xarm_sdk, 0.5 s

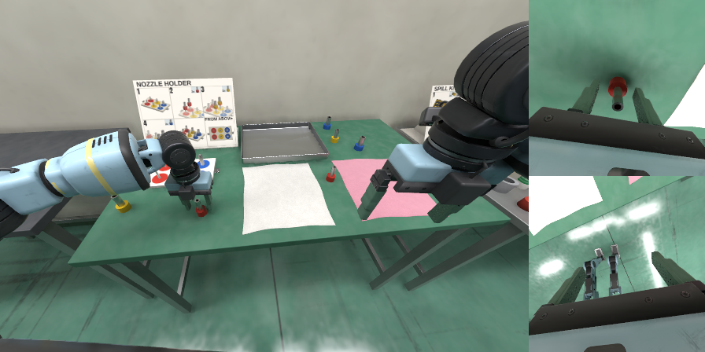R 374 -216 231, 0 0 -100, 0 -100 0, 110. L 518 224 36, 0 1 -100, 9 -100 -1, 56. Base. Head 3 43. Camera 188 4 478, 73 4 -68, 5 -100 0
right.set_servo_cartesian([373.8, -216.4, 230.7, 180.0, -0.1, 0.0])
right.set_gripper_position(850)
left.set_servo_cartesian([518.2, 224.4, 35.7, -179.6, 0.2, 5.4])
left.set_gripper_position(436)
base.move(0.0, 0.0, 0.0)
head.move(2.8, 42.9)

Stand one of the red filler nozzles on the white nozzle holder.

right.set_servo_cartesian([373.5, -216.4, 230.8, 180.0, -0.1, 0.0])
left.set_servo_cartesian([518.1, 224.4, 36.4, -179.6, 0.2, 5.4])
left.set_gripper_position(122)
